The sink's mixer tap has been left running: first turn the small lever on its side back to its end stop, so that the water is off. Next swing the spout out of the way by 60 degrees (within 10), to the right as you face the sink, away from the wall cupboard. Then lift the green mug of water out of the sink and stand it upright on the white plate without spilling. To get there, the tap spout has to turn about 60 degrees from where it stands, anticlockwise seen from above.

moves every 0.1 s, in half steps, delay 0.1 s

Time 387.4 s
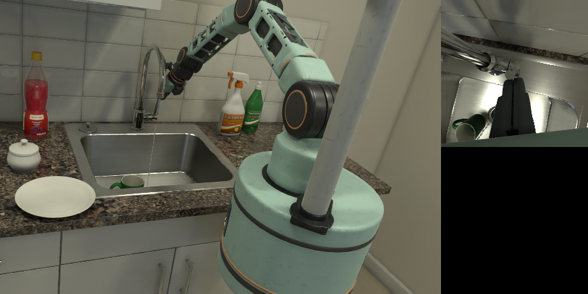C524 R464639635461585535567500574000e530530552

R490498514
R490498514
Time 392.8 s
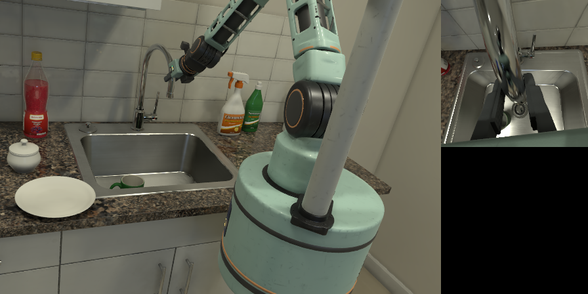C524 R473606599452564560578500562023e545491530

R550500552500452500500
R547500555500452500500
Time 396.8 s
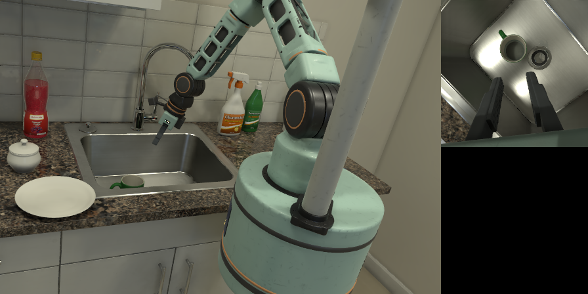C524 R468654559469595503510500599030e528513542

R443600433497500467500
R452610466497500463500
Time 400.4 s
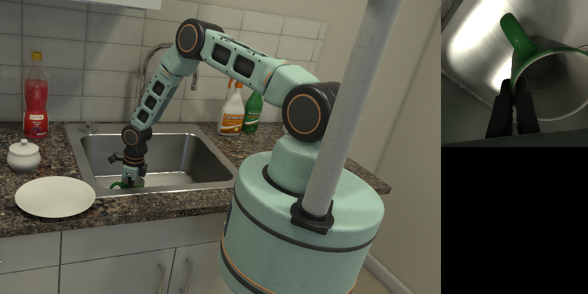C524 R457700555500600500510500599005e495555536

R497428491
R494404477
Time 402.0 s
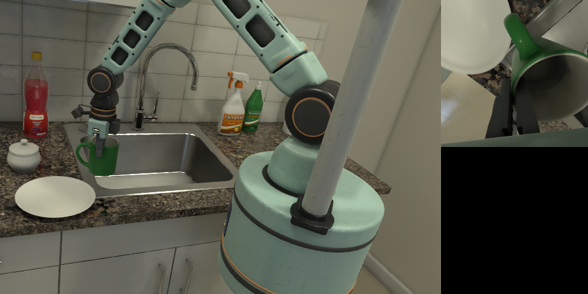C524 R436644505500600499510501599005e489506498

R419490391
R423502396
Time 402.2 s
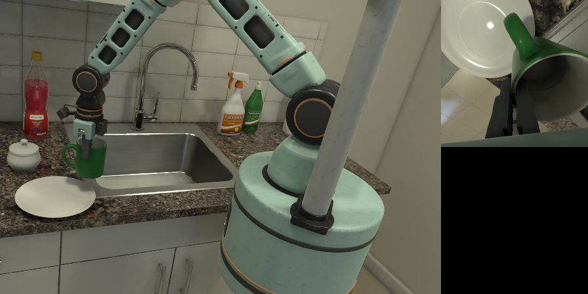C524 R431643498500600499510501599005e488507495

R435518411
R449532429
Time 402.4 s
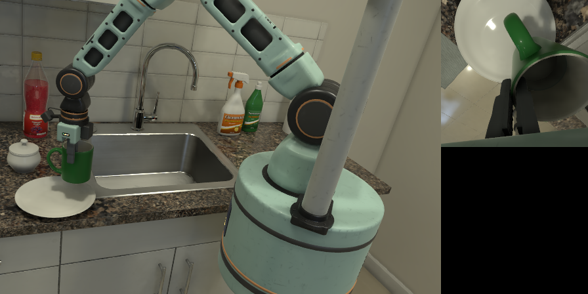C524 R423644487500600499510501599005e482510487

R468538452e467542473
R481534471e476534485
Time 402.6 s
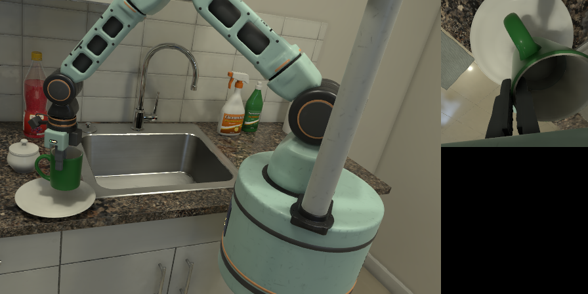C524 R420647483500600499510501599005e481512486

R490520484e487520492
Re492510494
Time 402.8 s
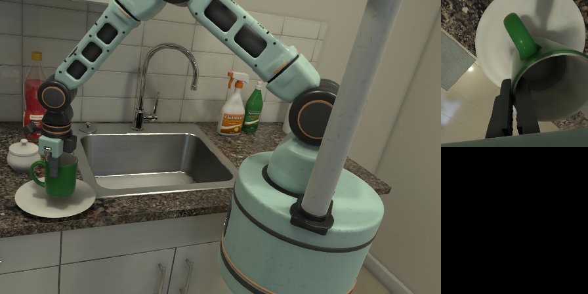C524 R419650481500600499510501599005e478516484

hold
hold
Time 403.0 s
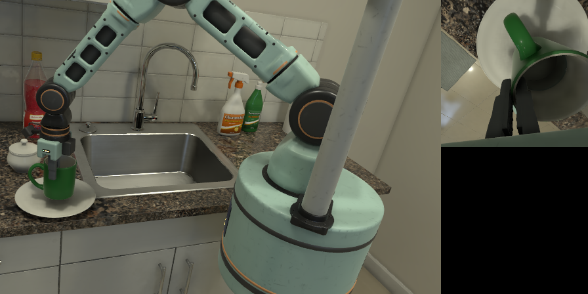C524 R418651480500600499510501599005e477517484

hold
R503498501502500499500
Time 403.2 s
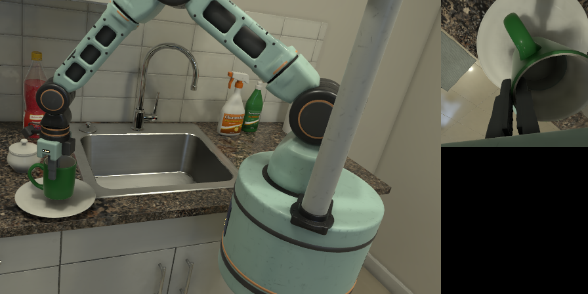C524 R418651480500600499510501599005e477517484

R502504499
R502508499
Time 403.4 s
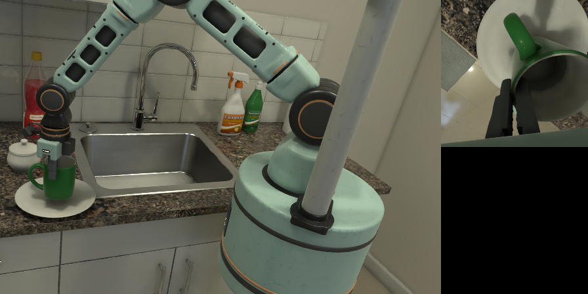C524 R419651480500600500510500599005e477517484

R500510500
R501510502
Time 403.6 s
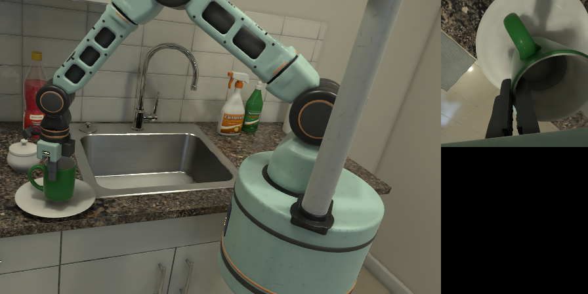C524 R418653480500600500510500599005e477518484

R501510502
R502510499
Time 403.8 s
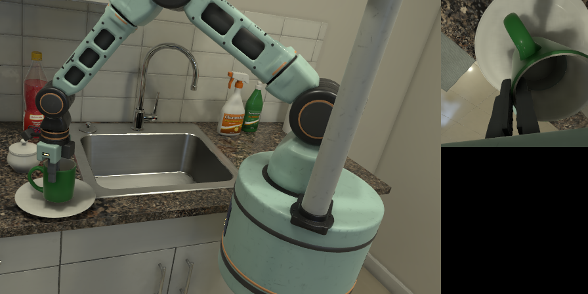C524 R418654480500600500510500599005e476518484

R502510499
R502508499
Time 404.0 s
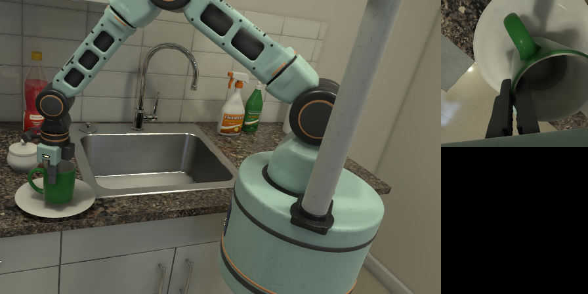C524 R418655480500600500510500599005e476520484

R501506502
R500506500
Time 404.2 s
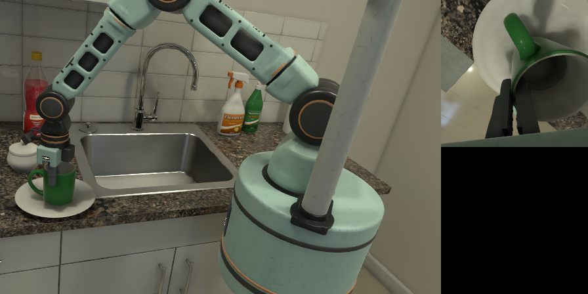C524 R418656480500600500510500599005e475520484

R500506500
R502508499
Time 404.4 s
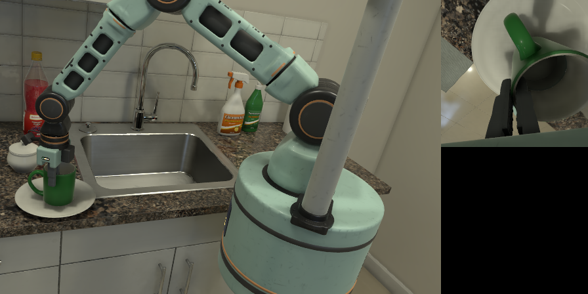C524 R418656480500600500510500599005e475521483

R500496500
hold
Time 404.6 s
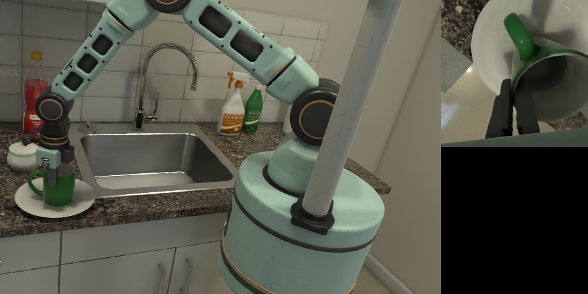C524 R418656480500600501510499599005e475521482

R501494502498500501500
hold
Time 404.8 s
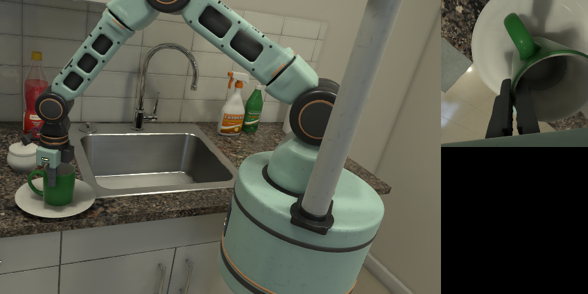C524 R418656481500600500510500599005e475521483

R502496499
hold
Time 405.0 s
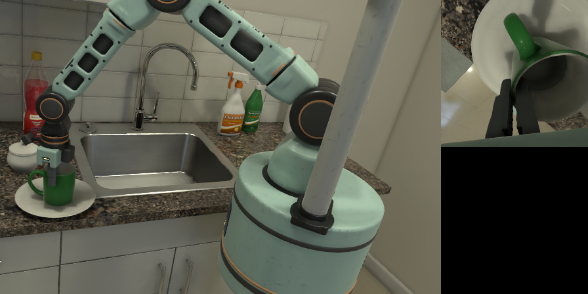C524 R418656481500600500510500599005e475521483

R502500499500500500522
hold
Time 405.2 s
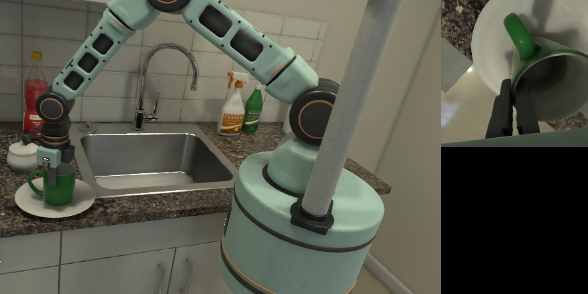C524 R418656481500600500510500599005e475520483

hold
hold
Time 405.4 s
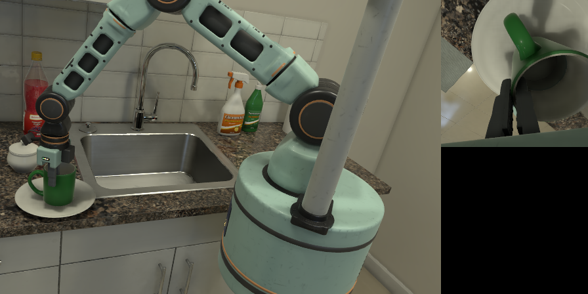C524 R418656481500600500510500599005e475521483

hold
hold
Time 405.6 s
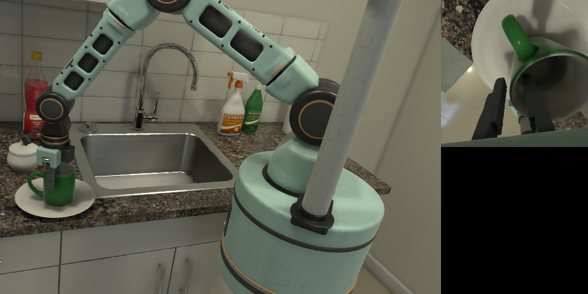C524 R418656481500600500510500599028e475521483

R502494499
R500476500
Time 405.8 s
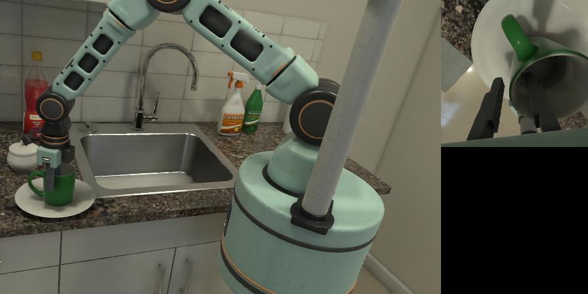C524 R419656481500600500510500599028e475520483

R500452500
R500420500
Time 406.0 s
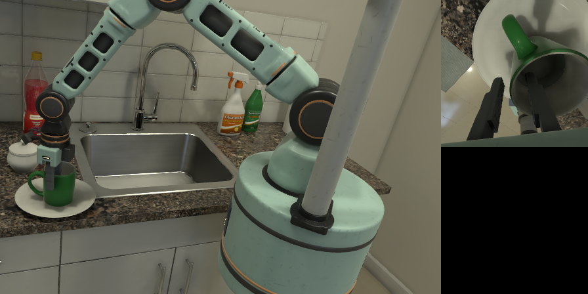C524 R418654481500600500510500599028e476520483

R506398498500500500540
R518388498500500500540
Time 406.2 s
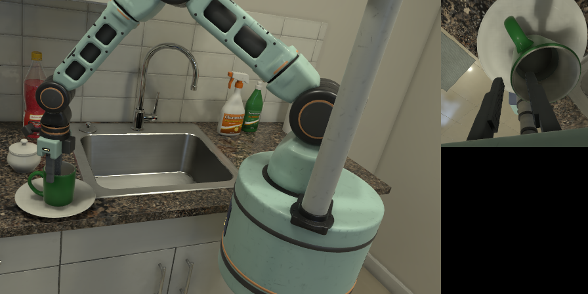C524 R418648480500600500510500599028e478516483

R535390496500500500540
R551400495500500500540
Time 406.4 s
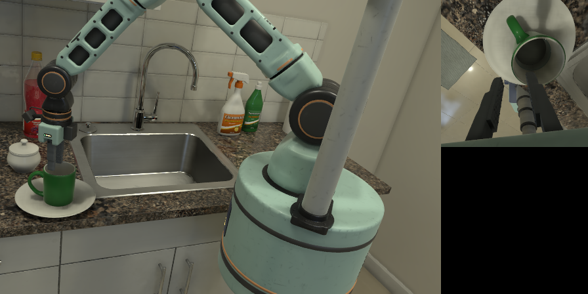C524 R421636480500600500510500599049e484506483

R559414492500500500531
R554434491
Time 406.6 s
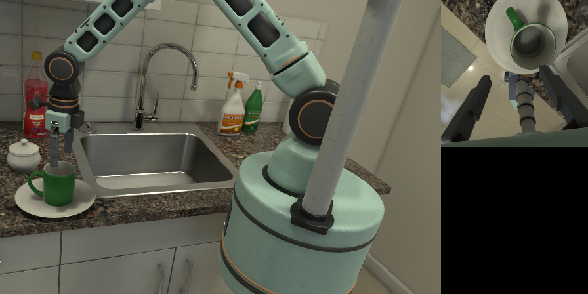C524 R424630480500600500510500599068e487502482

R542452494
R525474498
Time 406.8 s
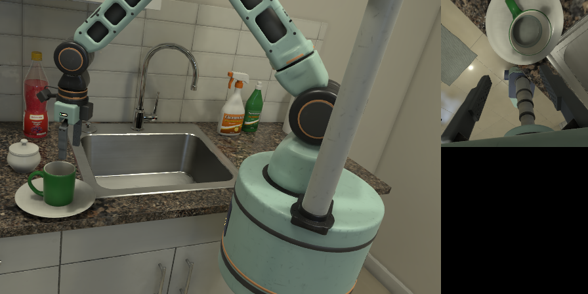C524 R429625479500600500510500599068e492496482

hold
R504496501
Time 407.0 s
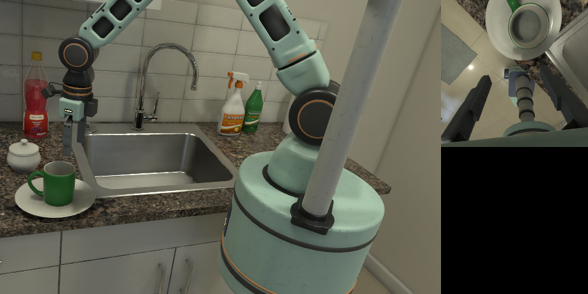C524 R431623479500600500510500599068e495493481

hold
hold
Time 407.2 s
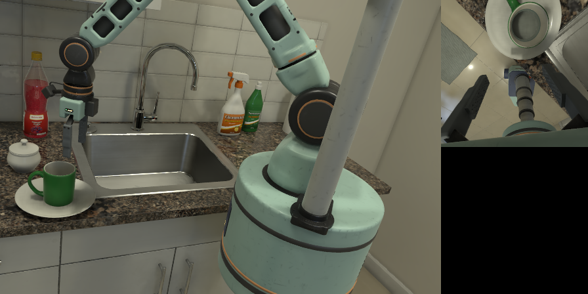C524 R431623479500600500510500599080e495493481

hold
hold
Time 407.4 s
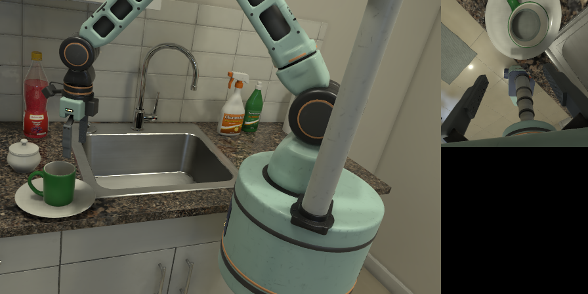C524 R431622479500600500510500599080e495493481

hold
hold
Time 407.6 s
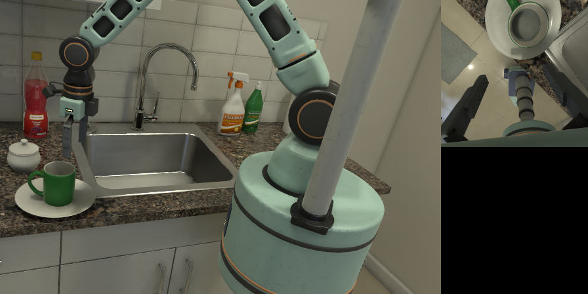C524 R431622479500600500510500599080e495493481

hold
hold
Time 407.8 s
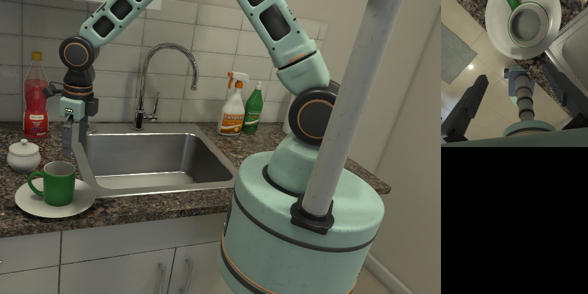C524 R431622479500600500510500599080e495493481

hold
hold
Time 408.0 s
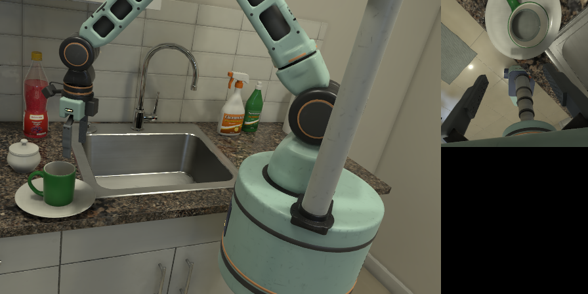C524 R431622479500600500510500599080e495493481

hold
hold
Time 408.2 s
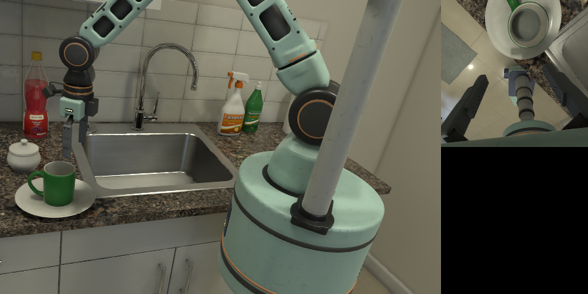C524 R431622479500600500510500599080e495493481

hold
hold
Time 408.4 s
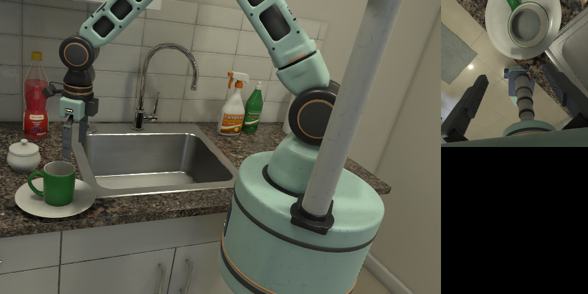C524 R431622479500600500510500599080e495493481

hold
hold
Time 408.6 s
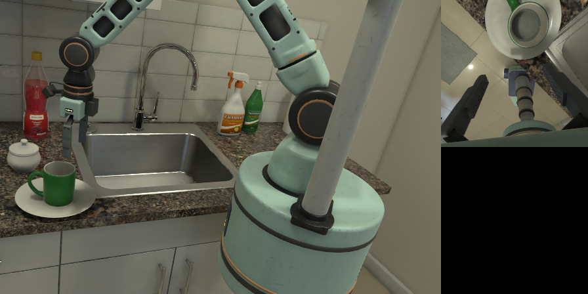C524 R431622479500600500510500599080e495493481

done
